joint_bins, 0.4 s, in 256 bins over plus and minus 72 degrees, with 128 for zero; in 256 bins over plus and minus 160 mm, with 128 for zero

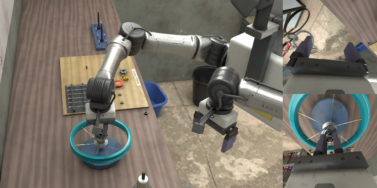R joints 106 31 -107 74 -75 88 -19, 631 -225 975, -2 -4 -100, 86 -51 0, 21. L joints 122 32 -98 94 118 -97 62, 500 136 1140, 0 0 -100, 0 -100 0, 94. Torso joints 224. Base. Camera 1157 561 1830, -54 -60 -60, -77 64 5

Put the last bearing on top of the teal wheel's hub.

127 130 130 130 128 125 128 1 128 128 128 128 128 128 128 255 128 128 128 128
